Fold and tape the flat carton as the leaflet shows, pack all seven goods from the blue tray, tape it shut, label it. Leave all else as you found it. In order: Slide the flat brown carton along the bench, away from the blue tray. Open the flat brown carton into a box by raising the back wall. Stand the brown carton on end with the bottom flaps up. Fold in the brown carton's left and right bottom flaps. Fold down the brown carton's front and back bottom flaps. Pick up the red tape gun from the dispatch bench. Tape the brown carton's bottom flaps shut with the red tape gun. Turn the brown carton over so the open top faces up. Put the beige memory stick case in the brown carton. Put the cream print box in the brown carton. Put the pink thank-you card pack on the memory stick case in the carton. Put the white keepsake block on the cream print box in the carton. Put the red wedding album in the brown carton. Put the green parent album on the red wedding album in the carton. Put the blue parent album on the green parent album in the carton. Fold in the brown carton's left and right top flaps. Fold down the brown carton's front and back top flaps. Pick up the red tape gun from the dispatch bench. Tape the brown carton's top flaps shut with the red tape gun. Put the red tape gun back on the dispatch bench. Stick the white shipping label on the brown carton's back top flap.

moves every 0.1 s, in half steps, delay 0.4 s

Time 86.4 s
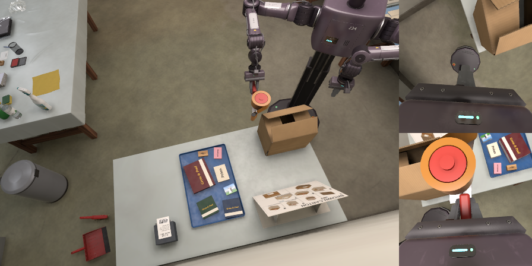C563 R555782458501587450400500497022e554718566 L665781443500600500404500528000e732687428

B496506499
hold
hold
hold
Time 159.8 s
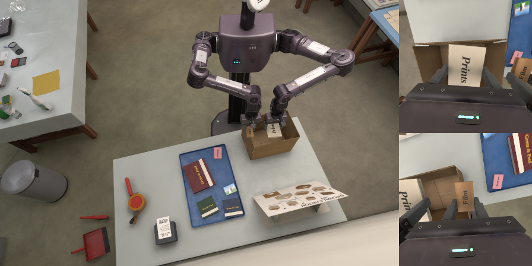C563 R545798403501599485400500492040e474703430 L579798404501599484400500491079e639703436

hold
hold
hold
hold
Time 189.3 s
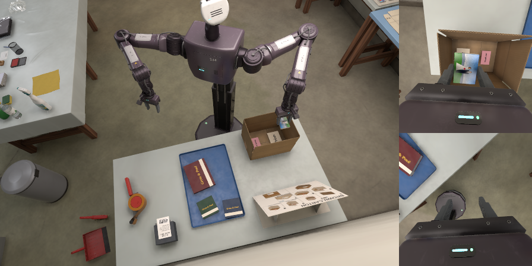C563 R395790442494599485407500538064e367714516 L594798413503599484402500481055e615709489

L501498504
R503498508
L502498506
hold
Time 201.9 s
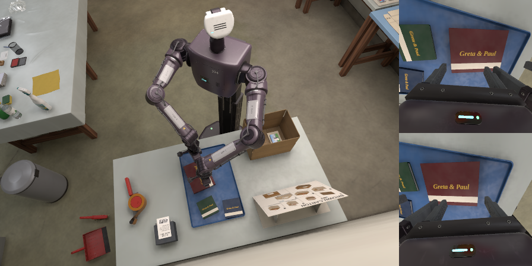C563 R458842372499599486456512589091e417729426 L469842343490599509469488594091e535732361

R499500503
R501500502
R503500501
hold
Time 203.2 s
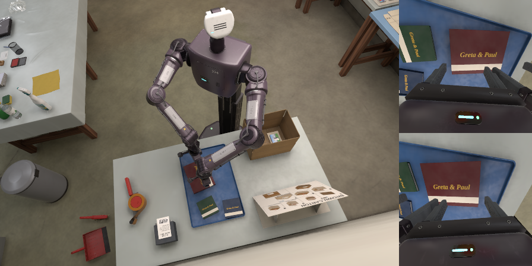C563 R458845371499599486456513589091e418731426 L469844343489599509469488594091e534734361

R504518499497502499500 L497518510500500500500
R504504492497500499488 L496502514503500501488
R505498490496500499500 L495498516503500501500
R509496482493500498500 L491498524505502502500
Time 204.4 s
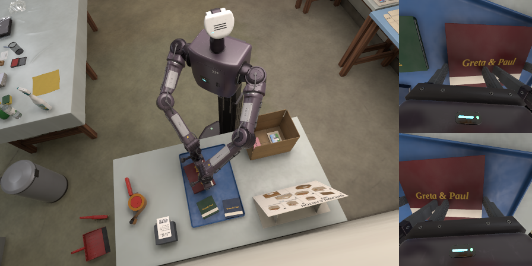C563 R458863370498599486457512590082e426748428 L470863342489599509468488594082e527746366

R501402502492488496500 L490408546508494504500
R496404512494482496507 L490410558506488504500e533454485
R494406519494476496500 L490412569505482502500
R493408523492472496500e451434523 L489412573508480504500
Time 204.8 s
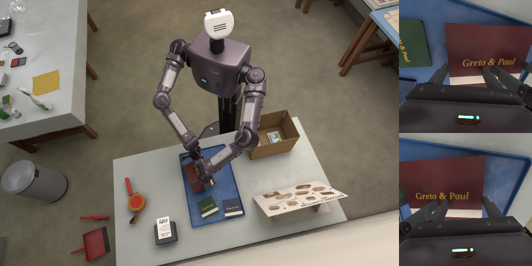C563 R458855370499599486457512590082e421742428 L470854342490599509468488594082e531740363

R494410525492472496500e454430526 L489414573508478504500
R496408525494472496500e459438529 L487414574506478504500e511488496
R496410525494470496500e461444534 L487416574506480504500e521478499
R495410523494470496500 L487414572506478506500e516470499
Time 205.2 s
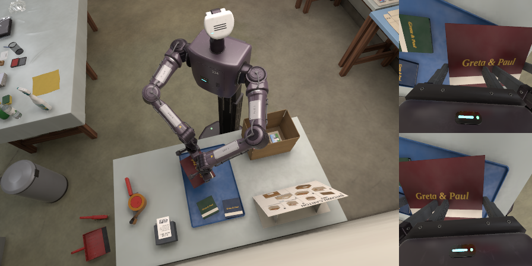C563 R455836375501599486447512584083e409729431 L470835349489599507456489589082e541729360

R498410524494470494500 L487414572506478506500
R500408525494472494500 L484412571504478505500
R501412527494472494500 L482414572504478505500e496454499
R501418523494472494500 L483418567504480507500e489442504
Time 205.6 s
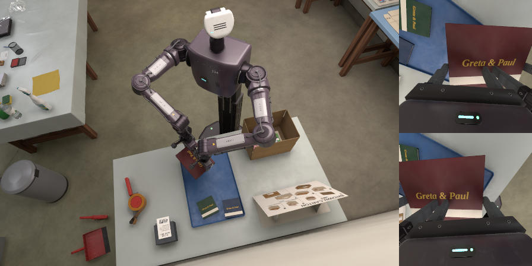C563 R451818383504599487432512572083e400715437 L470818361488599505440489579082e548723359

R508446510494480494500 L485448548504490507500e495460504
R516476499
L486492513
L484492510503504508500
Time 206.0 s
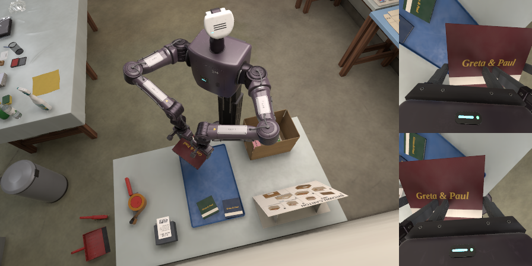C563 R447801391506599488419512558083e393704447 L470800372487599503425488565082e550715359

hold
hold
hold
B499501505
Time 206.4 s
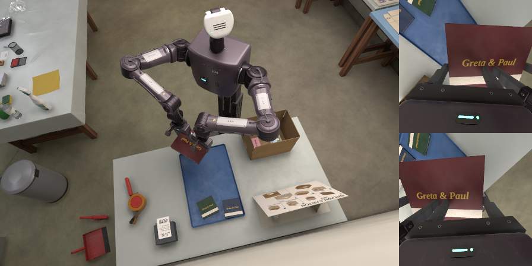C563 R446795394507599488415513552083e391701450 L470795377487599503421488560082e549710360

B495504514
B490507525
B486509536
B482512546
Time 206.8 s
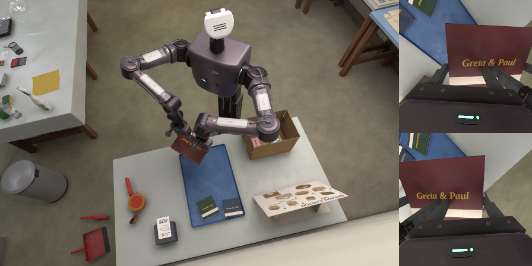C563 R446795393507599488415512552083e391701450 L471795377487599502421489560083e549710360

B478514555
B475516562
B473517568
B471518572
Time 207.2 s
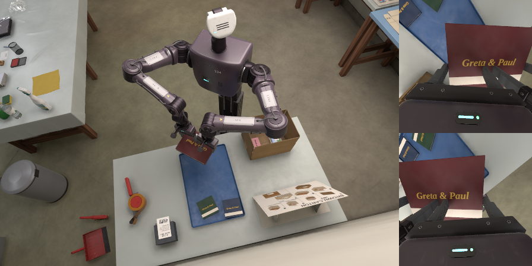C563 R455795391509599489412513546083e398701444 L481795376488599501417489555082e562710365

B470518575
B469518577
B469518577
B471518574
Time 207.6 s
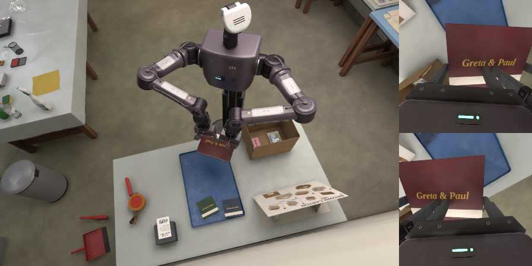C563 R485795389510599491405512528083e418700430 L513795379487599499408489538082e594709383

B473517569
B475516563
B478514556
B481512548
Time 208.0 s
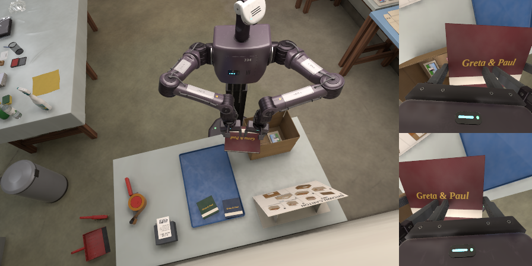C563 R521795394512599493401512505083e445701418 L550795391488599496402488515082e627710414

B485509539
B489507528
B494504517
hold
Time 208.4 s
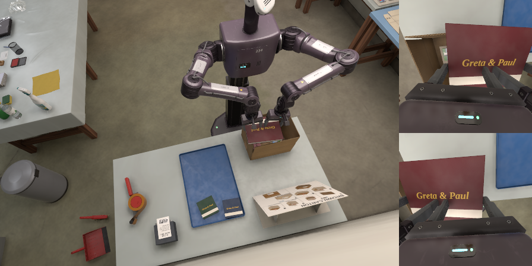C563 R549795405513599496402512485083e470701414 L578795408489599493401488496083e649710445

hold
hold
hold
hold
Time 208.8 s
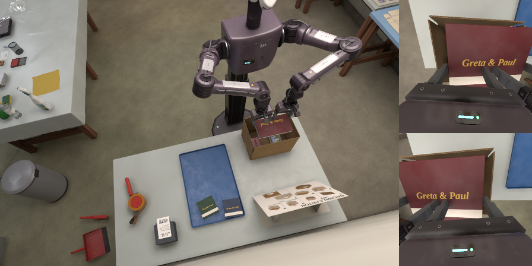C563 R561795412513599497404512476083e481701413 L590795418489599492402488486082e657710461

hold
R520490510
hold
hold
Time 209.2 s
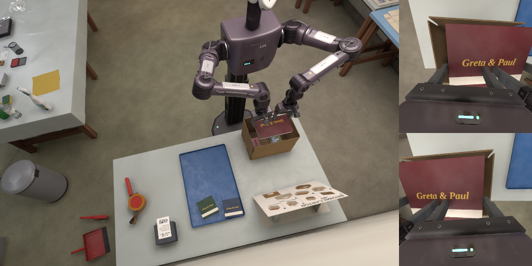C563 R560795411514599497404513477083e481701413 L589795417490599493402489486082e657710461

hold
hold
hold
hold
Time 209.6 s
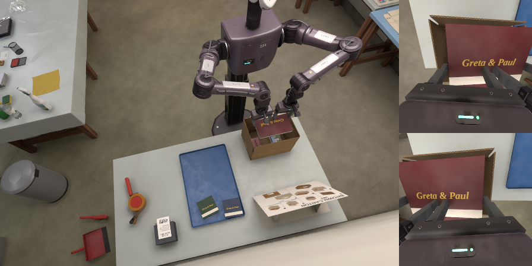C563 R561795412513599497404512476083e481701413 L590795417489599492402488486082e657710461

R523512511 L484514503
R527536512499494492500 L487538506496502508500
R527554510 L487556505498502507500
R524564509 L483564499
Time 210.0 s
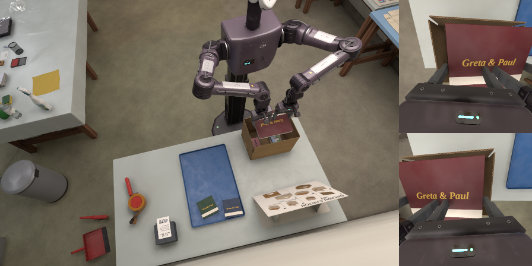C563 R560795411513599497404512476083e481701413 L589795417489599493402488486082e657710461

R520572508 L478572499
R518574509 L477574500
R518572509 L478574499
R518572509e520544495 L478574499e488538489
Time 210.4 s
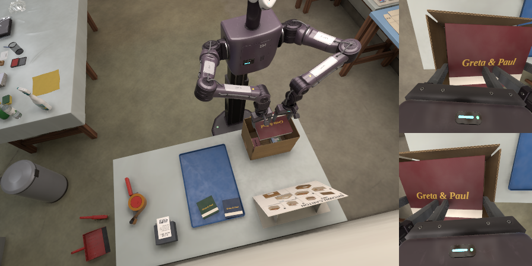C563 R562803412513599497404512475083e484705411 L591803418489599493402488486082e658714461

R520574508 L478574499
R520574508 L478574499
R520574508 L478574499
R520572508 L478572497
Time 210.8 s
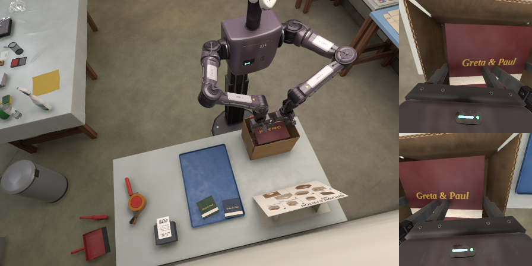C563 R562821412514599497404512475083e487716410 L591821418489599493402488486082e656723459

R518564509 L478564497
R520552508 L478554499
R520540508 L478540499
R518528509502498493510 L478528499496502506510
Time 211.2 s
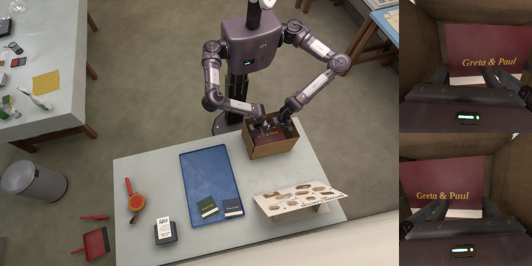C563 R562839412514599497404513475083e492726410 L591839419489599493402488486082e653732457

R513510506500498494500 L482512498498502505500
R508496506499498496506 L487498500499504503507
R503492503499498498500 L494492500498502501500
R492496501500498500500 L505496502499502498500
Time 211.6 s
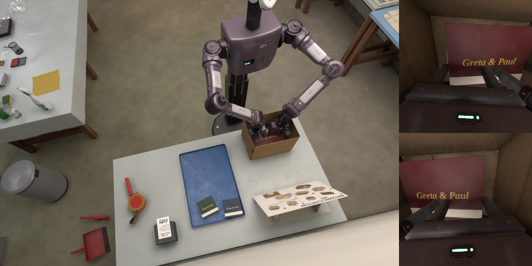C563 R562853412514599497404513475082e495736411 L591853419489599493402488486082e650740457

R492498501 L505498502
hold
hold
hold
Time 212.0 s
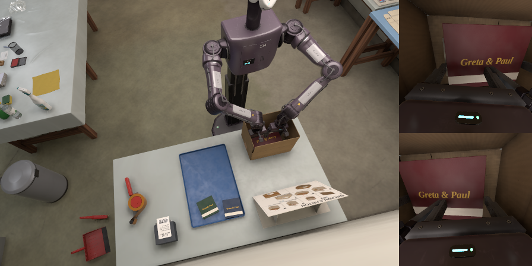C563 R562855413515599497404513474090e495737412 L590855418489599492402488487092e649741456

hold
hold
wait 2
R499498503
hold
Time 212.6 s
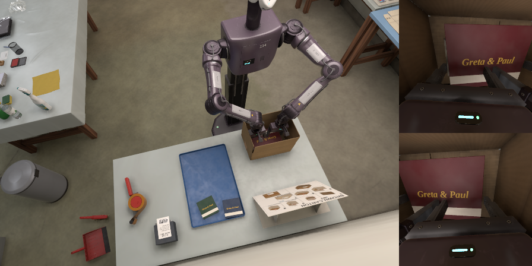C563 R562855413515599497404513474088e495737411 L591855419489599492401488488089e649741456

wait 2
R499464503 L501466502e505476496
R499426503 L501428502
R501396502 L499396503
R499380503 L497380503
R499370503 L498370501
R499368503501500502500 L499366503e518432511
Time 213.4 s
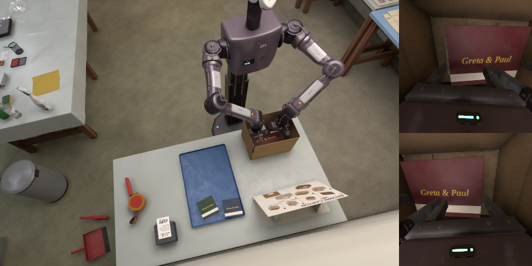C563 R562849412515599497404513474088e494735411 L591850418489599492401488488089e650739456

R498368501 L499366503
R497370497501500502497 L497370497500498500497
R490382476499496503497e477432514 L492382482501492497500e487428494
R480394448499490504500e478436516 L483394462502486495500e461406478
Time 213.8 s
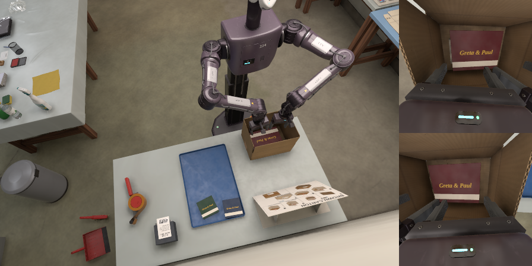C563 R562823413515599497404513474088e487720410 L591823418489599492401488488089e656726459

R470408424499486504500 L474406443502480495500e438404468
R464416407498486505500 L470416432504476492500e427418466
R463420403498486507460e502450518 L467420429504474492460e418424469
R463418403496484508460e518440521 L468418431502474493460e409424476
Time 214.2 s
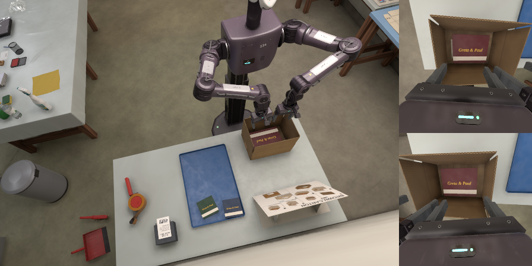C563 R560795409513599496405511471088e482704412 L590796416490599491402489484089e657711461

R466416406496484508460e528444520 L471416434500474494460e405434482
R471422415496486508460e541446520 L474422441500476494460e403444487
R484452448497490503460e534464514 L484452465501486496460e432468492
R495482485498496501472 L494484489499496498472e473492495
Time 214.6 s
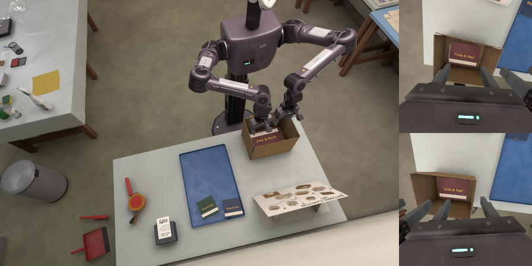C563 R553777388509600497408507461064e478693416 L584777400497600493406495465064e642691454

R501500502 Le494504496
hold
hold
hold
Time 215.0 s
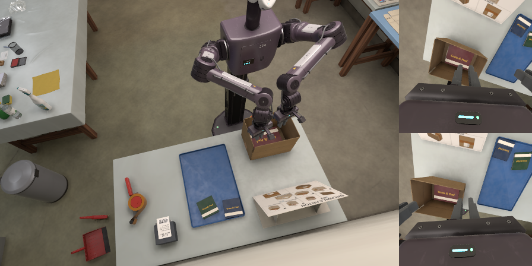C563 R547764372506600496412503452007e484681421 L579764389502600494412499453007e624679452

R499500504 L501500504
R500500506 L504500505
R501500504
hold
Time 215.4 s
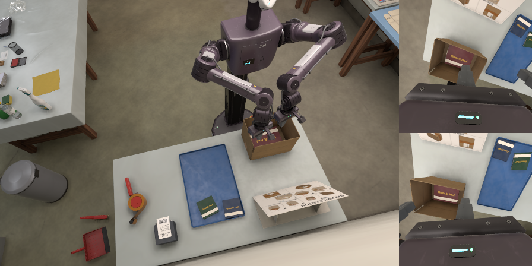C563 R548764372506600495412503452000e484681421 L579764389502600493412499453000e624679452

hold
hold
B501498500
B503493499
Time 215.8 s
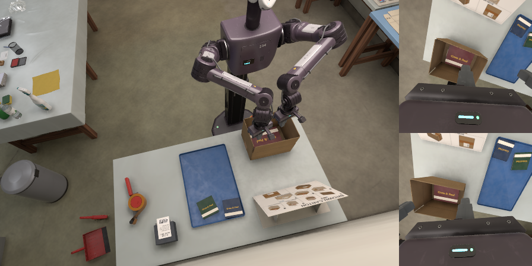C563 R548764373506600495412503452000e484681421 L579764390502600493412499453000e624679452

B507485499
B511477498
B515469497
B518462496
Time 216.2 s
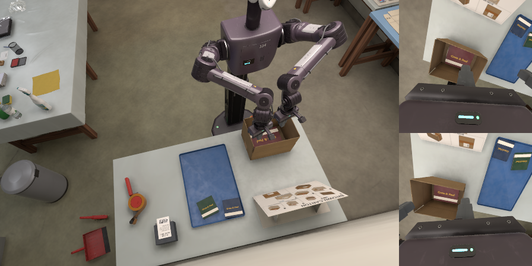C563 R547764372506600495412503452000e484681421 L579764389502600493412499453000e624679452

B521456496
B523452496
B524448496
B526444496
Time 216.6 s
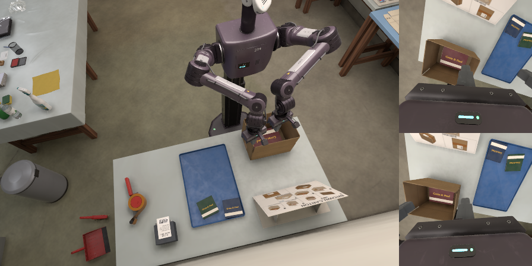C563 R537764365505600495412503453000e475681414 L569764381502600493411498454000e615679445

B527443495
B527442494
B527442494
B527443495
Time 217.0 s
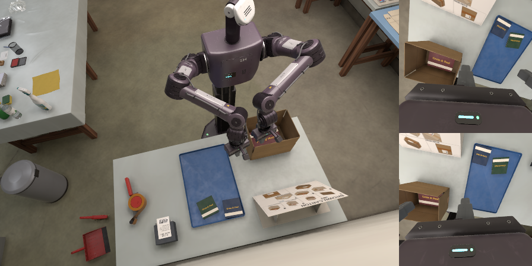C563 R516764349506600495411503454000e455681400 L548764365502600493411499455000e596679429

B526446496
B524449496
B522453496
B519459496
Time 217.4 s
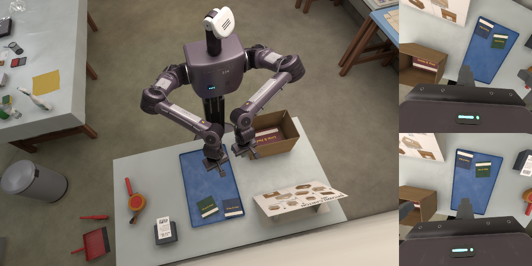C563 R490764331506600495410503456000e431681384 L522764347502600493410499456000e572679411

R504498507 B517465497
B513471497
B510479498
B506487499
